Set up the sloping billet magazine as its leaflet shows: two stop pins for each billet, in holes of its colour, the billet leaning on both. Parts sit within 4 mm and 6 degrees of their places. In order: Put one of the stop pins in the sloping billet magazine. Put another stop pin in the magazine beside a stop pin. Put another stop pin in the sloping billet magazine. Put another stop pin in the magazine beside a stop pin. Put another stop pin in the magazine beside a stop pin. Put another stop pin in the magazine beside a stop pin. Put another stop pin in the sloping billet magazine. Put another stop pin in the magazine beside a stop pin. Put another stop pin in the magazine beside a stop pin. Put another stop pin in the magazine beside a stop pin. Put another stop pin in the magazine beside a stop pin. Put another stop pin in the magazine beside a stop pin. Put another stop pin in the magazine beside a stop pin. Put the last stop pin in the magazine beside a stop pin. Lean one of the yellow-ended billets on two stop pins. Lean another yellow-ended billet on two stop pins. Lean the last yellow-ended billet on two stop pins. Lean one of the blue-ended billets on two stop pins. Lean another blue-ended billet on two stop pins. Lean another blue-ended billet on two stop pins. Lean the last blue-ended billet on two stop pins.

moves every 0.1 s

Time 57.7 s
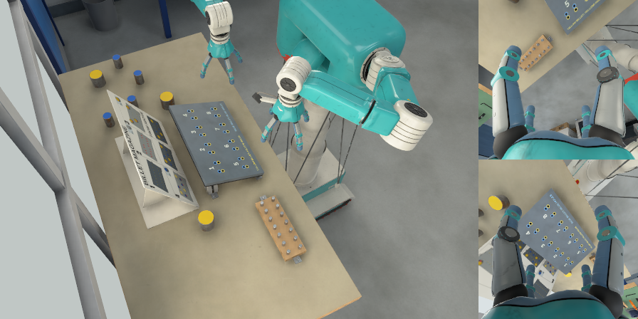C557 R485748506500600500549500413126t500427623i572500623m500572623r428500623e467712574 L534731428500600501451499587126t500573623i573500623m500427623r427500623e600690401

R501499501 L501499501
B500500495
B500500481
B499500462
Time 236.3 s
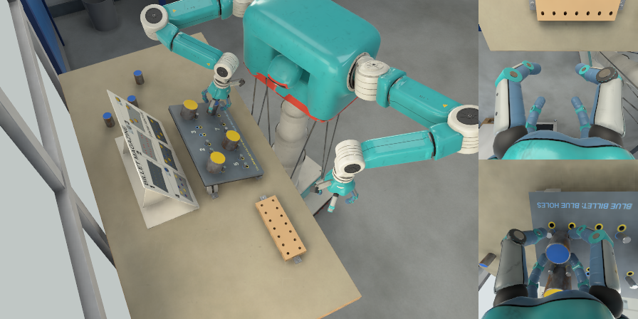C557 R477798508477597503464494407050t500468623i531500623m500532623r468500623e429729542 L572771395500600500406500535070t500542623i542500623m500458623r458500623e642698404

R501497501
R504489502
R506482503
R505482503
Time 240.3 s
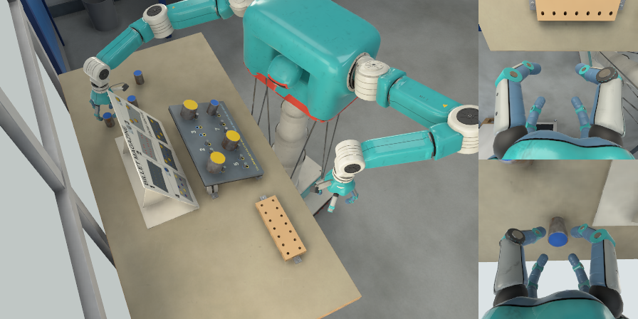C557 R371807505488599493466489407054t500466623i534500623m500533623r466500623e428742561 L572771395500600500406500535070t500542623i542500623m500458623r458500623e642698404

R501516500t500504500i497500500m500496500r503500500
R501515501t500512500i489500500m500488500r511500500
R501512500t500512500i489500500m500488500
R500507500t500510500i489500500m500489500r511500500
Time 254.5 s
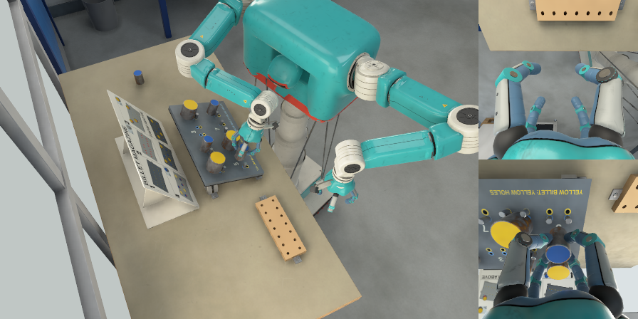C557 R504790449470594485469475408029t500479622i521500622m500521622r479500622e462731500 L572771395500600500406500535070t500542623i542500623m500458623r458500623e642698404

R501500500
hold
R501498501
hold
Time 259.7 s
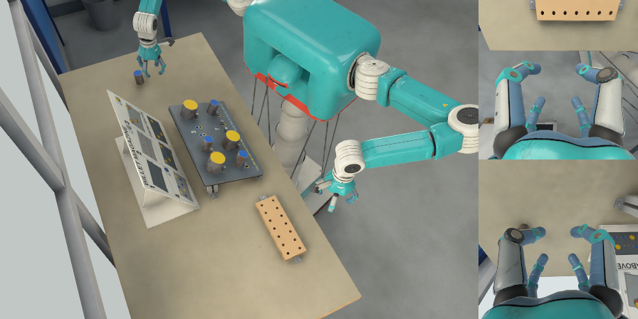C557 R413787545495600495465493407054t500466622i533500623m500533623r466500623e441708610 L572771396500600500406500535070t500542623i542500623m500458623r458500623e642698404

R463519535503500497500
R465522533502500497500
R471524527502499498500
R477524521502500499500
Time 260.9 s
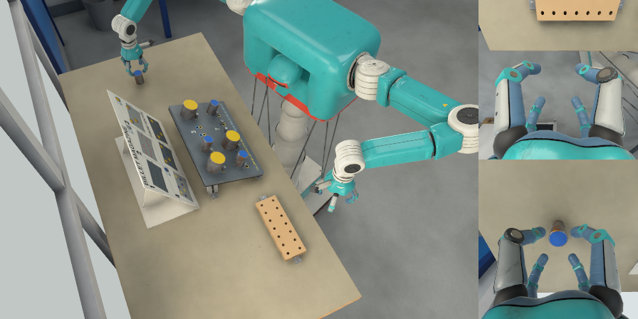C557 R393804563500600500465500406054t500466622i533500623m500533623r466500623e438716608 L572771396500600500406500535070t500542623i542500623m500458623r458500623e642698404

R500512500e496503494
R500516500e496505494
R500515500t500503500i496500500m500496500r503500500
R501514501t500511500i489500500m500489500r511500500
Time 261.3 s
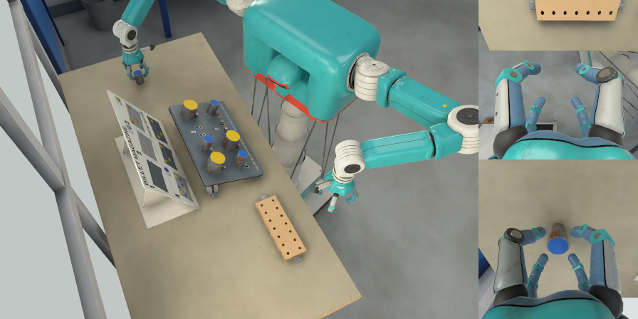C557 R393811563500600500465500406053t500467622i533500623m500533623r467500623e436718606 L572771396500600500406500535070t500542623i542500623m500458623r458500623e642698404

R501511500i489500500m500489500
R500506500t500511500i489500500m500489500r511500500
Rt500503499i493500498m500493498r506500498
Rt500513494i479500489m500479489r521500490
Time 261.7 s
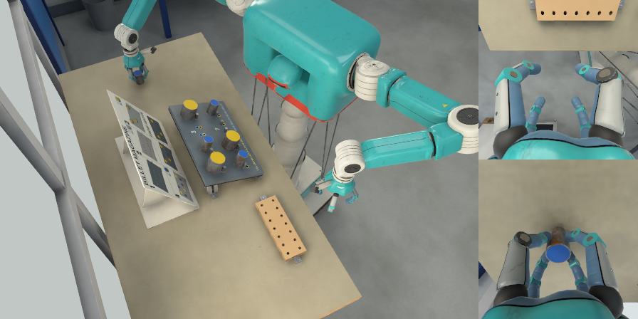C557 R393814563500600500465500406033t500477623i523500623m500523623r476500623e436720606 L572771395500600500406500535070t500542623i542500623m500458623r458500623e642698404

Rt500525485i465500475m500464475r535500476
Rt500530479i460500466m500459466r541500467
Rt500529480i460500467
hold
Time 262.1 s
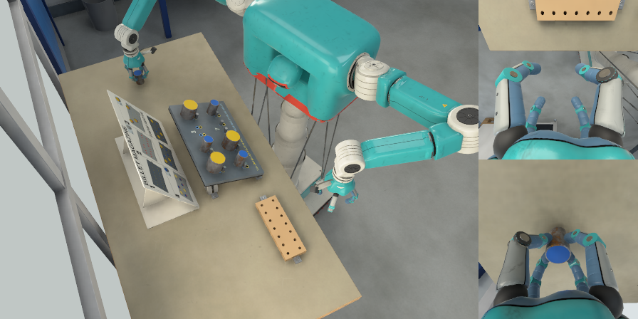C557 R393814563500600500465500406029t500479621i521500622m500521622r478500622e436720606 L572771396500600500406500535070t500542623i542500623m500458623r458500623e642698404

R501493500r539500468
R502487499
R506481496501500500500
R514478493503500500500
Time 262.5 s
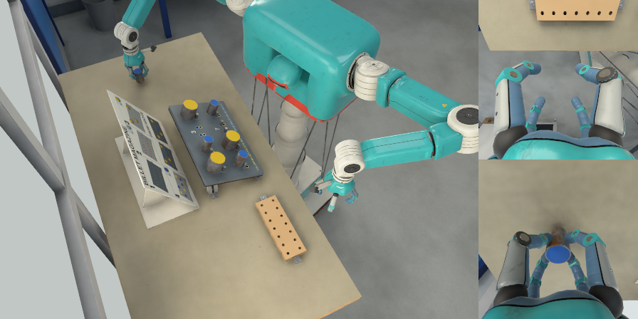C557 R395810562500600500465501406029t500479621i521500622m500521622r478500622e436718606 L572771396500600500406500535070t500542623i542500623m500458623r458500623e642698404

R526475485505500500500
R536474479507500500500
R541476475508500500500
R542478474509500500500
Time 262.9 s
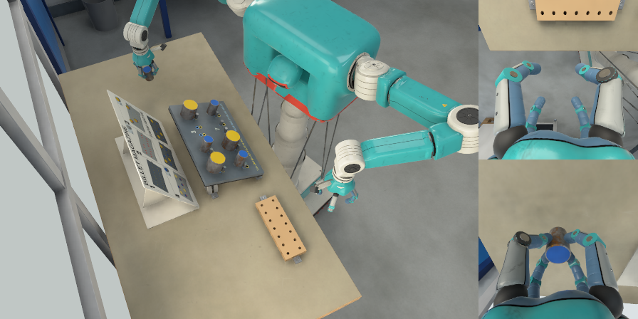C557 R409801554500599510465510407029t500479621i521500622m500521622r478500622e437714606 L572771396500600500406500535070t500542623i542500623m500458623r458500623e642698404

R542479473508499500500
R543479471507499500500
R543479470506499501500
R543480470504499502500e487503472
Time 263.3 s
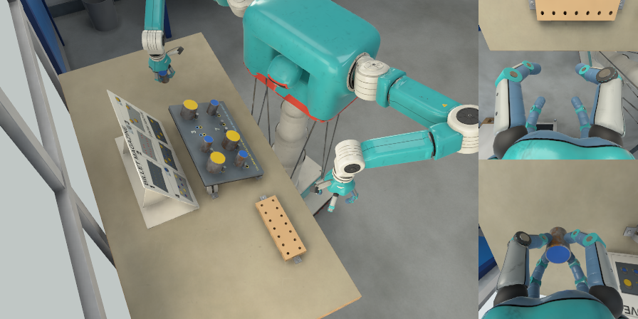C557 R428792542499598521466519408029t500479621i521500622m500521622r478500622e433716599 L572771396500600500406500535070t500542623i542500623m500458623r458500623e642698404

R541480470502499503500
R541480470500499503500
R541481469499499503500
R540482467497499504500
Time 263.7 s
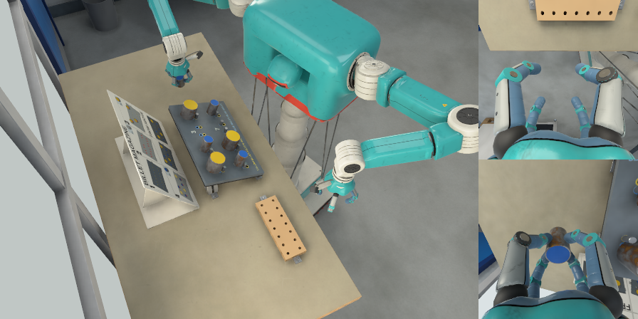C557 R445785528494597522467518407029t500479621i521500622m500521622r478500622e427717584 L572771396500600500406500535070t500542623i542500623m500458623r458500623e642698404

R541483466495500505500
R540484466493500506500
R540487466491499507500e498501447
R540491465490499507500
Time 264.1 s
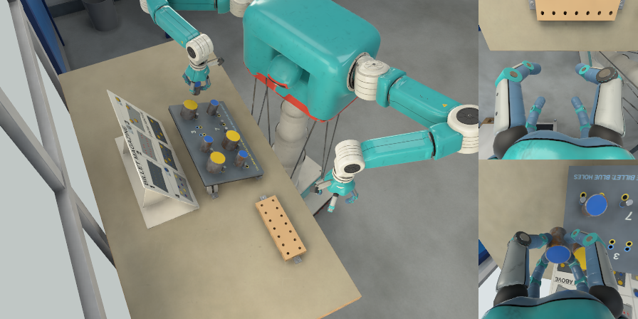C557 R463779513484598511467506406029t500479621i521500622m500521622r478500622e425719562 L572771396500600500406500535070t500542623i542500623m500458623r458500623e642698404

R540496464489500507500
R539501464488500506500
R537509466488500506500
R532515469489500506500
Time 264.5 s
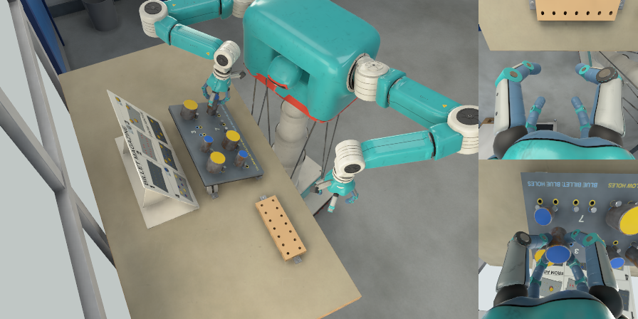C557 R480781497474597495468486406029t500479621i521500622m500521622r478500622e431723536 L572771395500600500406500535070t500542623i542500623m500458623r458500623e642699405

R523518477492499505500
R513518485494500503500
R505513492
R501507497
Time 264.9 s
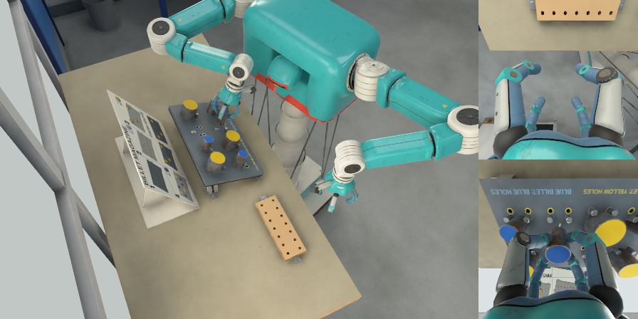C557 R486789489470594486468476408029t500479621i521500622m500521622r478500622e437730525 L572771396500600500406500535070t500542623i542500623m500458623r458500623e642699405

R501503499499499500500
R501500500i461500469
hold
hold
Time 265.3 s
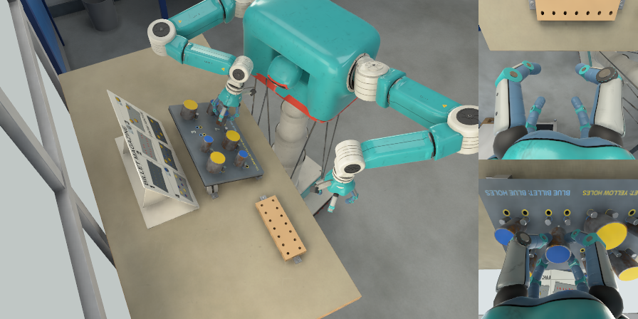C557 R486790488470594485469476408029t500479621i521500622m500521622r478500622e437731525 L572771396500600500406500535070t500542623i542500623m500458623r458500623e642699405

hold
R500504500
R499510499
R498511499
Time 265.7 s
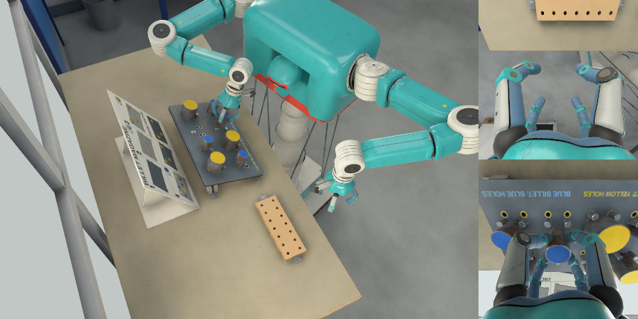C557 R486793488470594485469476408029t500479621i521500622m500521622r478500622e437733526 L572771396500600500406500535070t500542623i542500623m500458623r458500623e642699405

R497510500
R499508501
R501507501
R504504501
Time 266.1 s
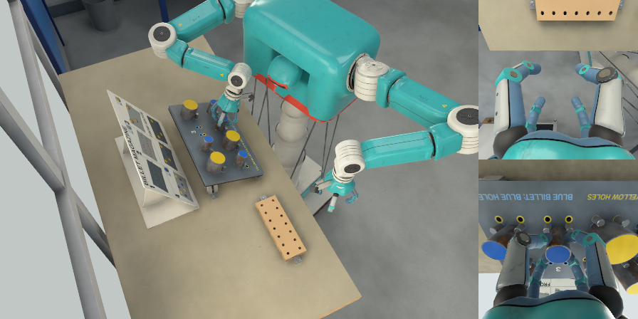C557 R485798488470594485469476408029t500479621i521500622m500521622r478500622e437736526 L572771396500600500406500535070t500542623i542500623m500458623r458500623e642699405

R504502502t500523487i468500479m500467478r532500479
R503500502t500508497i487500495m500487495r513500495
Rt500499500i501500500m500501500r499500500
Rt500498500i502500500m500502500r498500500
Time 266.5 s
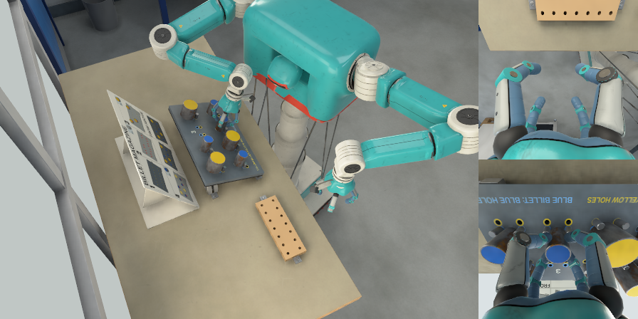C557 R486799488469594485469475408032t500478622i522500622m500523622r477500622e437737526 L572771396500600500406500535070t500542623i542500623m500458623r458500623e642699405

Rt500497500i503500500m500502500r498500500
R502500501t500496500i503500500m500503500r497500500
Rt500494500i507500500m500507500r494500500
Rt500495501i507500501m500508500r493500501
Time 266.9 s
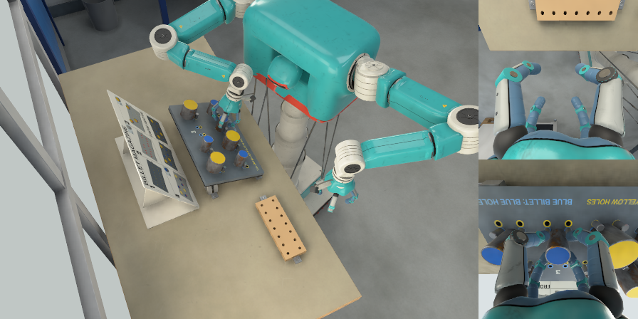C557 R486799488470594485469476408041t500473622i526500622m500527623r472500622e437737526 L572771396500600500406500535070t500542623i542500623m500458623r458500623e642699405

Rt500496501m500505500
Rr498500501
hold
Ri501500500
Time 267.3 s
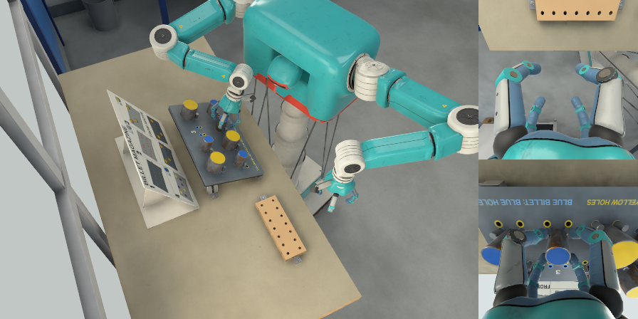C557 R486799488470594485469476408050t500469623i531500623m500532623r468500623e437737526 L572771396500600500406500535070t500542623i542500623m500458623r458500623e642699405

Rt500499500
hold
hold
R503489502
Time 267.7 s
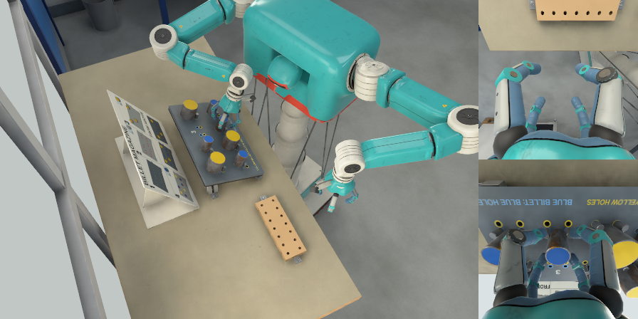C557 R486799488470594485469476408050t500468623i531500623m500532623r468500623e437737526 L572771396500600500406500535070t500542623i542500623m500458623r458500623e642699405

R506481504
R505481504
R501485505
R491485510502501499500
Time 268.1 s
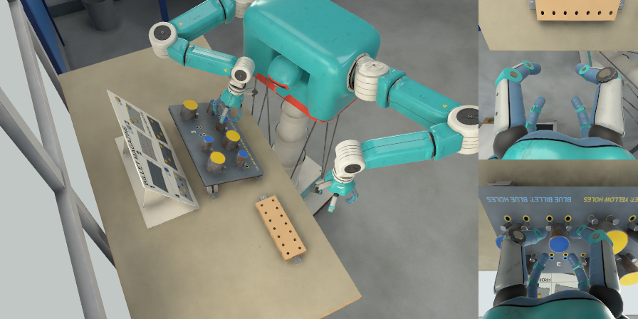C557 R488792490470594485469476408050t500468623i532500623m500532623r468500623e437733525 L572771395500600500406500535070t500542623i542500623m500458623r458500623e642699405

R480484516504501497500
R469483522507500495500
R462483527509500493500e477474557
R460481531509500492500e482473563
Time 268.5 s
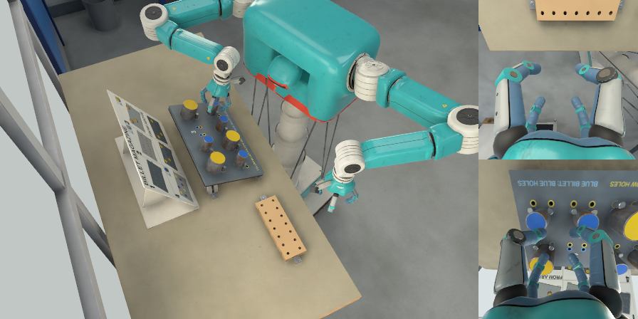C557 R475785499477597495467487406051t500468623i532500623m500532623r468500623e428725543 L572771395500600500406500535070t500542623i542500623m500458623r458500623e642698404

R460481534508500492500
R461483536507501492500
R462484537505501492500
R463487538503501493500
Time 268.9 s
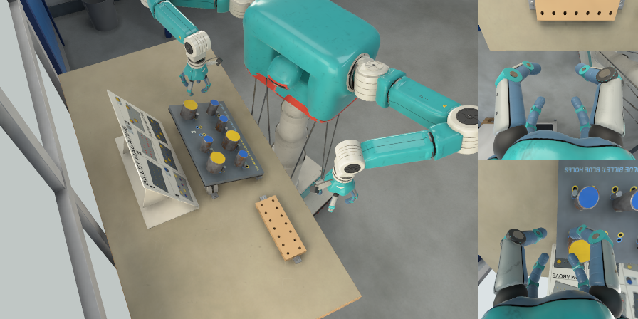C557 R458778514489599504466500406051t500468623i532500623m500532623r468500623e426716573 L572771396500600500406500535070t500542623i542500623m500458623r458500623e642699405

R462488539502500494500
R461489539500500495500
R461490538498501496500
R462491537497500497500
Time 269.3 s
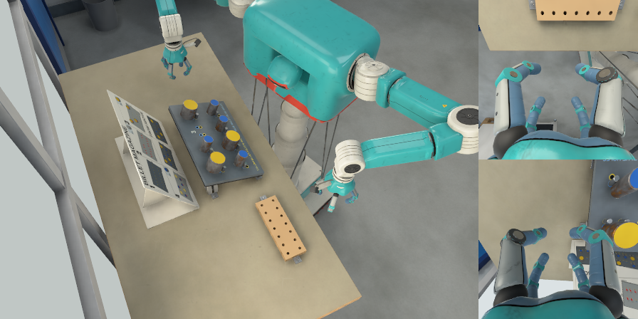C557 R440773531497600504465503406051t500468623i532500623m500532623r468500623e435708600 L572771396500600500406500535070t500542623i542500623m500458623r458500623e642699405

R465491534496500498500
R473493526497500498500
R481495518
R490497509
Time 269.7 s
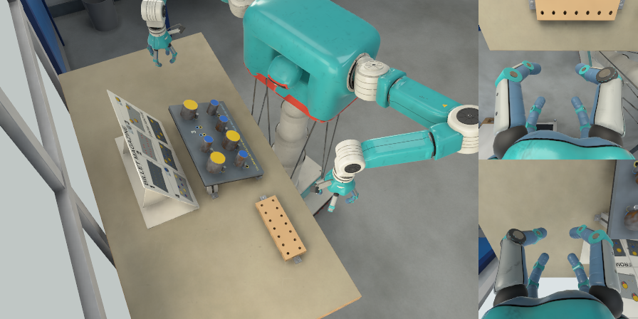C557 R428771543500600500465500406051t500468623i532500623m500532623r468500623e444703612 L572771396500600500406500535070t500542623i542500623m500458623r458500623e642699405

hold
hold
hold
hold
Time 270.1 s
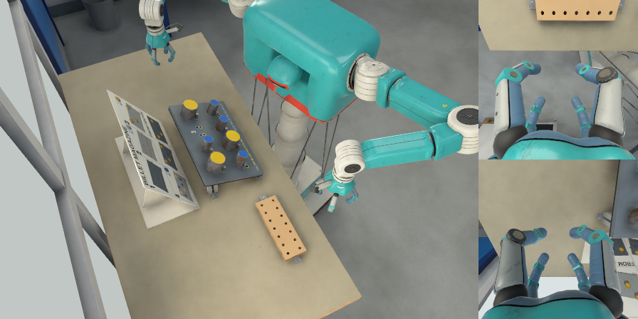C557 R427771543500600500465500406051t500468623i532500623m500532623r468500623e444703612 L572771396500600500406500535070t500542623i542500623m500458623r458500623e642699405

hold
hold
hold
hold
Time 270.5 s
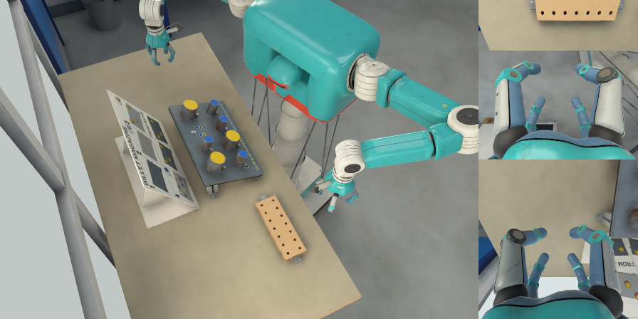C557 R427771543500600500465500406051t500468623i532500623m500532623r468500623e444703612 L572771396500600500406500535070t500542623i542500623m500458623r458500623e642699405

done
